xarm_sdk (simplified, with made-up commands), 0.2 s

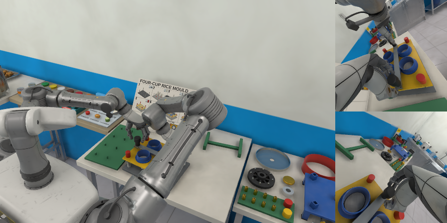R 603 -110 138, 0 0 -100, 34 -94 0, 42, tips 14 22 134, 26 79 135, 7 80 135, -11 44 70. L 604 116 138, -1 2 -100, -34 94 2, 42, tips 14 -22 134, 26 -80 135, 6 -80 136, -11 -45 69. Base. Camera -171 -496 893, 74 42 -52, 51 -86 3
right.set_servo_cartesian([602.5, -110.2, 138.4, -179.8, 0.2, 19.6])
right.set_gripper_position(341)
right.move_thumb(13.8, 21.6, 133.9)
right.move_index(26.1, 78.9, 135.4)
right.move_middle(7.1, 79.9, 134.9)
right.move_ring(-10.7, 43.6, 69.9)
left.set_servo_cartesian([604.2, 116.3, 138.4, 179.0, -0.2, -160.3])
left.set_gripper_position(344)
left.move_thumb(13.8, -21.5, 134.1)
left.move_index(26.1, -79.5, 135.2)
left.move_middle(6.3, -79.7, 135.7)
left.move_ring(-11.1, -44.6, 69.1)
base.move(0.0, 0.0, 0.0)

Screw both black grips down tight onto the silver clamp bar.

right.set_servo_cartesian([603.2, -110.2, 139.4, -180.2, -0.3, 45.7])
right.set_gripper_position(337)
right.move_thumb(14.0, 21.7, 133.9)
right.move_index(26.1, 78.7, 135.4)
right.move_ring(-10.7, 43.7, 70.2)
left.set_servo_cartesian([602.9, 114.6, 138.6, 179.9, -0.2, -134.3])
left.set_gripper_position(346)
left.move_thumb(13.6, -21.0, 134.2)
left.move_index(26.2, -80.2, 135.2)
left.move_middle(6.3, -79.8, 135.6)
left.move_ring(-11.2, -44.0, 70.3)
base.move(0.0, 0.1, 0.0)
